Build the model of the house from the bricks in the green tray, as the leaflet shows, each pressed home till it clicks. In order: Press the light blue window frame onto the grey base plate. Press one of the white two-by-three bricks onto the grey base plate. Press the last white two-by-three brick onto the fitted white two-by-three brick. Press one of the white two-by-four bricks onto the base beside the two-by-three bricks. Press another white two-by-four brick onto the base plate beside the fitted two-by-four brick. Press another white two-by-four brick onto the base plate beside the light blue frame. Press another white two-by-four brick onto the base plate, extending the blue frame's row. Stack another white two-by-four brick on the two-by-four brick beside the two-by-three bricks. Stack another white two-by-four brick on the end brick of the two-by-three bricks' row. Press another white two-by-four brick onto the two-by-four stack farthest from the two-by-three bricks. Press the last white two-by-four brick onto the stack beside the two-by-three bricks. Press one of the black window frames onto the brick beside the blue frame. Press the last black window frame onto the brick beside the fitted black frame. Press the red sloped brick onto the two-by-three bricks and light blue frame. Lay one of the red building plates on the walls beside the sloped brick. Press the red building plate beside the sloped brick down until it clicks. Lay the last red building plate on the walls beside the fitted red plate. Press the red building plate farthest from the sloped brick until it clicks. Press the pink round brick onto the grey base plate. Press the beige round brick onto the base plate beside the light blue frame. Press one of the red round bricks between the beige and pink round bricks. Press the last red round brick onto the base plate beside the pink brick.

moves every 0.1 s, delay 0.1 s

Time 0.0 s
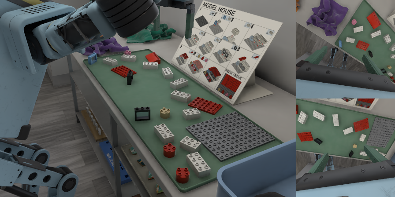C530 R518561458500600501575501434110e490528389 L452558550500600500576500435110e381520575

hold
R500501500 L500501500
Re501498499 Le500498501
R500501500e501495498 L500501500e499495502
Re501492498 Le499492502
Re502492497 Le499490502
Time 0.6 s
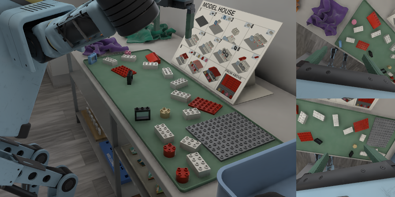C530 R518562458500600501575501434110e491526388 L452558550500600500576500435110e381518576

Re502491497 Le499489502
Re502490497 Le499489502
Re501490497 Le499490501
R499500500e500491498 L500500500e499491501
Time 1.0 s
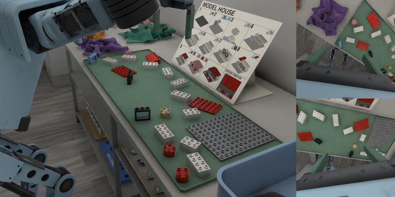C530 R518561458500600501575500434110e491521387 L452558550500600500576500435110e381513576

R499499500e500493498 L500499500e499494500
Re500496499 Le499496500
L500500500
R500500500
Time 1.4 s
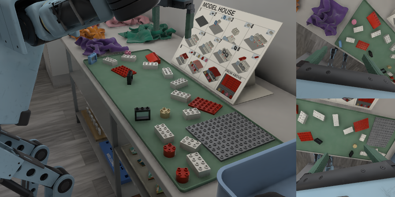C530 R518561459500600501575501434110e491519387 L452558550500600500576500435110e381511576

hold
hold
B501501496
B506505484
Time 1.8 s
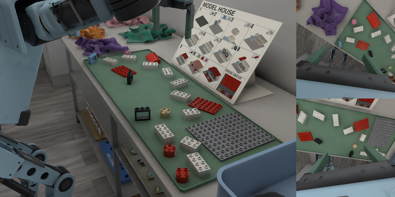C530 R518561458500600501575501434110e491520387 L452558550500600500575500434110e381511577

B512509468
B518514453
B522517442
B525519435
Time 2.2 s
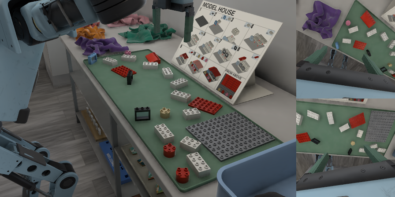C530 R517561448500600501565501424110e481520380 L463558547500600500566500425110e396511583

B526519432
B525518434
B523516441
B518513452
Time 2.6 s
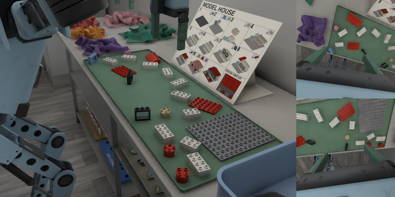C530 R513561433500600501549501413110e464520374 L480558541500600500550500414110e421511589

B513510466
B506505482
hold
hold
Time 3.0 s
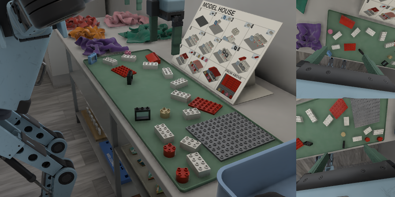C530 R511561428500600501543501410110e458520372 L485558538500600500544500410110e430511590

hold
hold
hold
hold
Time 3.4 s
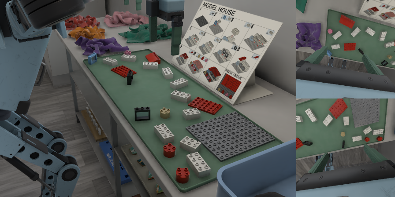C530 R510561428500600501543501410110e458520372 L485558538500600500545500410110e429511590

R500501499
R499502498501499500500
R499504498502497501500e498507496
R499505497503496501500e498507496
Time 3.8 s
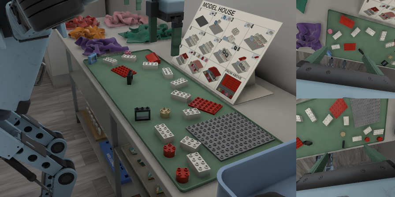C530 R510562427500600502545502411110e458521371 L485558538500600500544500410110e429511590

R499507497503495501500e498510495
R498509497503494501500e498513494
R497511498504493501500e498516494
R498511499505491501500e499519494
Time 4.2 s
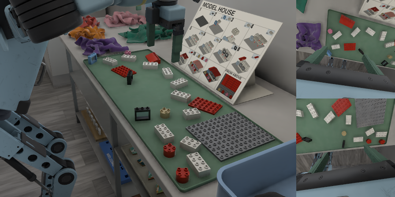C530 R509566426498600508553507415110e457527369 L485558538500600500544500410110e429511590

R497513501505490501500e500520495
R497515504506488501500
R497516508506486501500
R497516511506485501500e507524500
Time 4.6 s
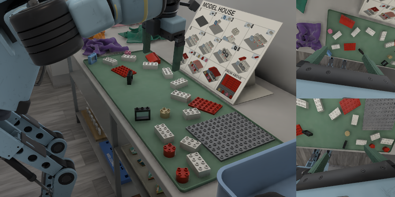C530 R508572428495599516567515427110e458536367 L485558538500600500544500410110e429511590

R497516514507483501500e508525501
R498515518508481500500e512525504
R497514522507479499500e514526506
R497513526507478498500e516524509
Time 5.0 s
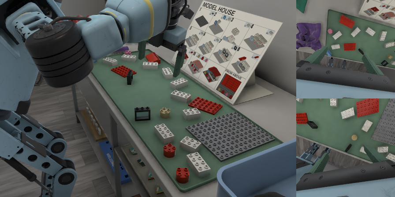C530 R507579435489597524585522451110e462548369 L485558538500600500544500410110e429511590

R496511530507477497500e518521513
R496509532506475497500e521518516
R495506534505474496500e523513519
R494504535505473495500e523510520
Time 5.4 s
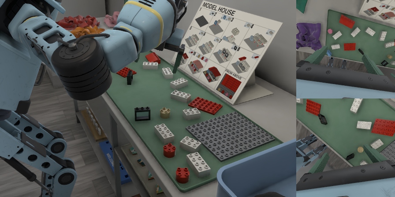C530 R505583449484595527597520488110e471556375 L485558538500600500544500410110e429511590

R494502535504473495500e523507521
R493501534503473494500e523503523
R493499533502473493500e523499525
R492497531501474493500e522495526
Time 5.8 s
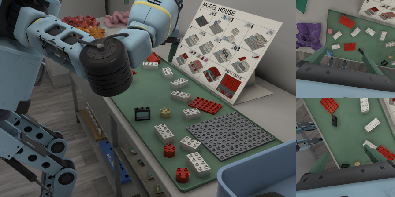C530 R503583464482595524595511529110e481557385 L485558538500600500544500410110e429511590

R492496529500474492500e520491524
R492496526499475492500e518487523
R493496523498477493500e516487522
R493495521497478493500e515486523
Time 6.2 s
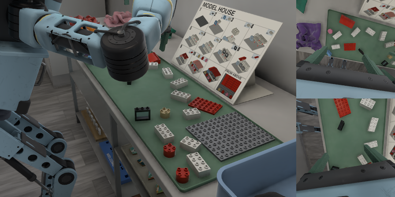C530 R499582475485598516578501562110e490552396 L485558538500600500544500410110e429511590

R494495518497480493500e512484520
R495495514497482493500e509484517
R496495512496483493500e508484516
R496496510496485494500e507485516
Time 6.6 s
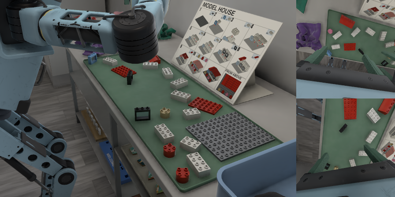C530 R497580482493599507557498582110e494545404 L485558538500600500544500410110e429511590

R497497508496488495500e505486512
R498497506497490496500e503487509
R499497504497492497500e503491509
R499498503498494497500e502495506
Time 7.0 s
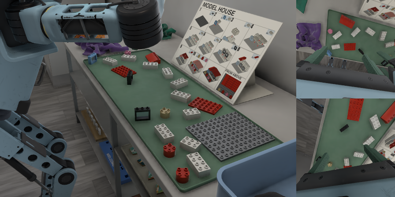C530 R496578485498600501543499590110e496540409 L485558538500600500544500410110e429511590

R499499502499496498500
hold
R500501500
hold
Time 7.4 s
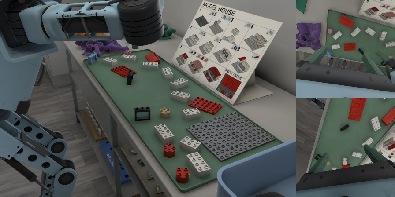C530 R496578486500600500540500592110e496539410 L485558538500600500544500410110e429511590

hold
R496501504500500500460 L501504504
R491503509500500500460 L502509509
R482507518500500500460e505496518 L505518518
R474509526500500500467 L507526525
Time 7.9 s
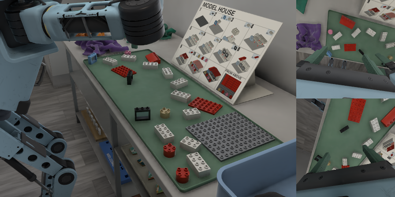C530 R493579488500600500540500592087e498539414 L485561541500600500544500410110e429513593

R468511533 L509533532
R464514537 L509538536
R463513538e507500548 L510537537
R463513537e504499550 L509537535e497521516
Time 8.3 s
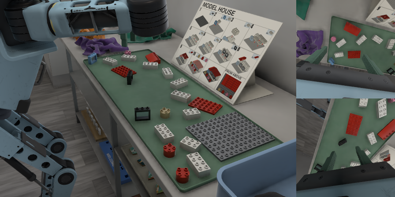C530 R479584503500600500540500592062e502539433 L489575555500600500544500410110e428523601

R463512537e500501552 L508536531e496518513
R463512538e497502552 L507531526
R463513537e493503552 L505529520
R463513537e489503552 L504523514
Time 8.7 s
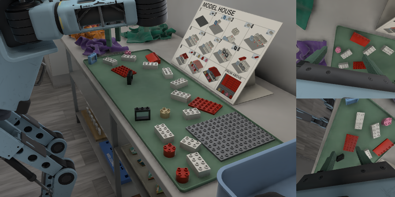C530 R465589517500600500540500592062e501539450 L492589566500600500544500410110e427529605

R463513537 L502515507
R463514536 L501510503
R467514533 L500504501
R471515529501499500500 L500501500
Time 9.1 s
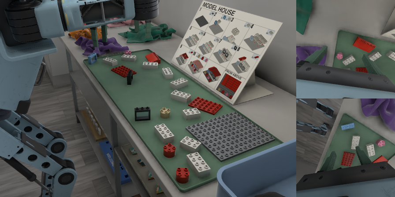C530 R447596535500600499540501592062e493542478 L493597571500600500544500410110e427533606

R478516522
R485515515
R492512508
R496509504
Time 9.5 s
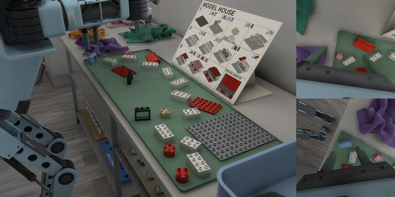C530 R439602544500600500539500592062e489546486 L493597571500600500544500410110e427533606

hold
R500502500
hold
hold
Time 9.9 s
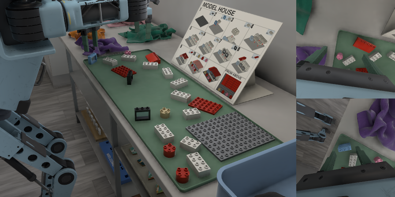C530 R438605545500600500539500592062e488547487 L493597570500600500544500410110e427533606

hold
R500504498500501500500
R500510497500502501500e501502499
R500516497
R500519498
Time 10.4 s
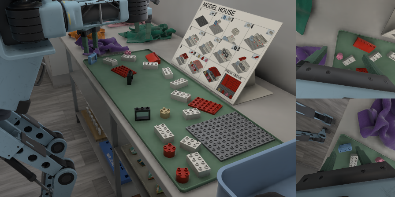C530 R438607544500600500541500591062e488548486 L493597570500600500544500410110e427533606

R500517498
R500513499
R500507500
hold
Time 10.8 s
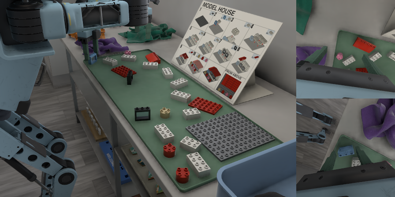C530 R438614543499600500541500591062e488552486 L493597570500600500544500410110e427533606

hold
R500500500500500500460
R500500500500500500460
R500500500500500500460
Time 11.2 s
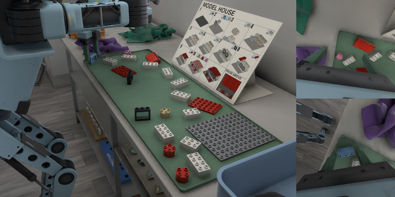C530 R438614544499600500541500591047e488552486 L493597570500600500544500410110e427533606

R500500500500500500490
R500500500500500500490
R500500500500500500490
R500499500
R500494500
R501487499500501500500
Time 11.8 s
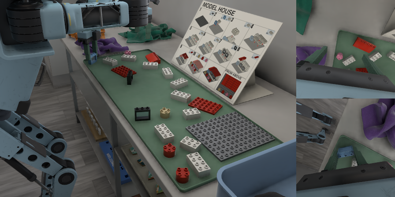C530 R438613544499600500541500591047e488551486 L493597570500600500544500410110e427533606

R503476496500503500500
R508469491500508500500
R518473478500518500500
R527483465499527500500e520487461
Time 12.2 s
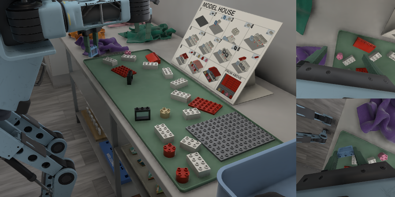C530 R442602539500600500554500584047e492546480 L493597571500600500544500410110e427533606

R532492458499531500500e522491451
R533497457499532500500e519495448
R533500456499533500500
R533500457500533500500
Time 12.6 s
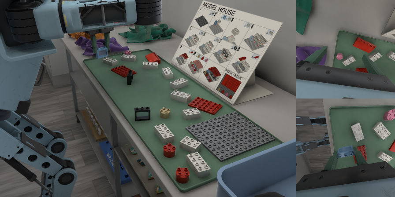C530 R454600522499600500584500555047e499543464 L493597570500600500544500410110e427533606

R533501457500533500500
R533500457499533500500
R533500457499533500500e498497440
R533500457499532499500
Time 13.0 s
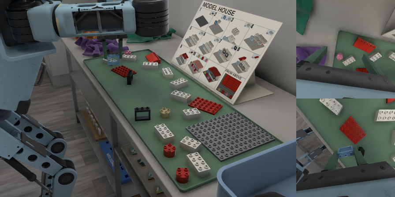C530 R470600501499600500600501501047e502543431 L494597570500600500544500410110e427533606

R533500457499532499500
R533500457499533500500
R533500457500533500500
R533500457500533499500
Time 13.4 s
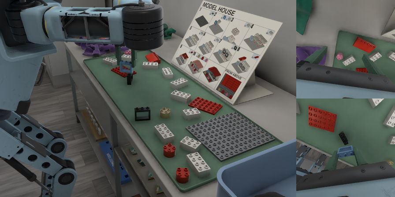C530 R484600482499600500588501453047e495545406 L493597570500600500544500410110e427533606

R532500457499532499500e476499454
R533500456499532500500
R533500457500532500500
R533501457499533500500
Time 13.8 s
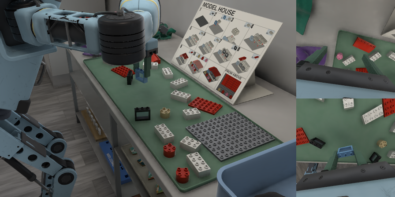C530 R498600463499600500556501417047e484545388 L493597570500600500544500410110e427533606

R533500457499533499500
R533500457499533499500
R532500457500532499500
R533500457500533499500
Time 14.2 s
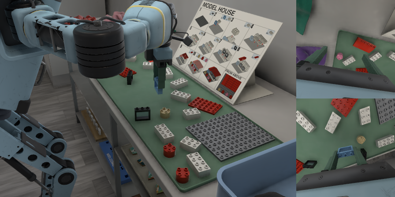C530 R511600447500600500515500401047e477547380 L493597570500600500544500410110e427533606

R533500457499532499500
R533500457499533500500
R532500457500533500500
R533500457500533499500
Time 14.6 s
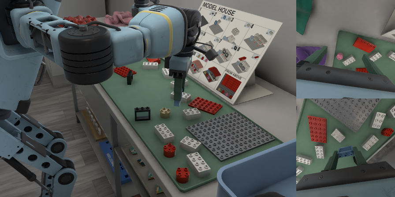C530 R527600425499600500460500409047e470548374 L493597571500600500544500410110e427533606

R533500457499532499500
R532501458499531499500
R529505462499529499500
R525509468499525499500e507499505
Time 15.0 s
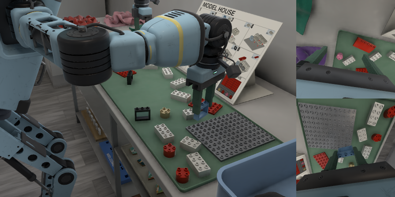C530 R541601407499600500422500437047e471548375 L493597570500600500544500410110e427533606

R519513476499518499500e507499505
R513515484500512499500e506500504
R506514492500506500500
R502509497500502500500
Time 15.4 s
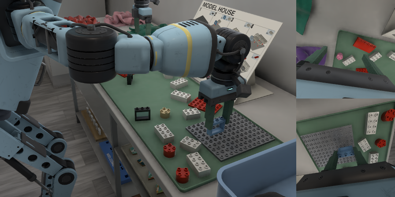C530 R547607399500600500411500454047e473548377 L493597570500600500544500410110e427533606

R500506500
hold
hold
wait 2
R501504502
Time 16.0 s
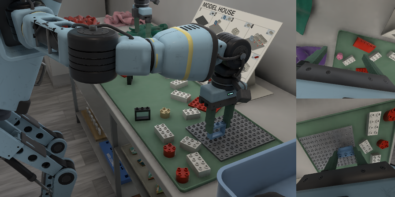C530 R547608399500600500411500455047e474548377 L493597570500600500544500410110e427533606

R502508504501501499500
R502509503
R500507501501500500500
R499504502
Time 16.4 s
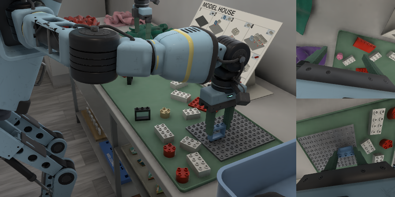C530 R547611400500600501410501455047e474549377 L493597570500600500544500410110e427533606

R499501502
R499501500
R499501499
R499503499
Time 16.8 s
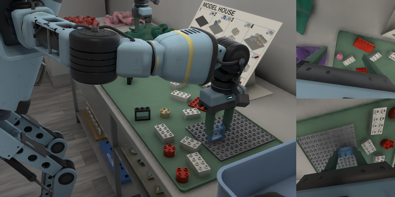C530 R547612400500600501411501455047e474549377 L493597570500600500544500410110e427533606

R500506500
R500508501
R500509501
hold
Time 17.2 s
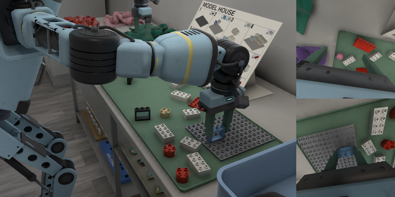C530 R547613400501600501411501455047e474549377 L493597570500600500544500410110e427533606

hold
R500504500
R500502500
hold
R500501501
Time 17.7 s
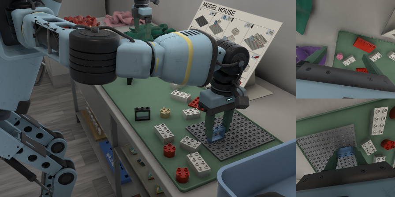C530 R547613400500600502411501455047e474549377 L493597570500600500544500410110e427533606

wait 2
R500500501500500500511
R500499501
R500496500
R500491499
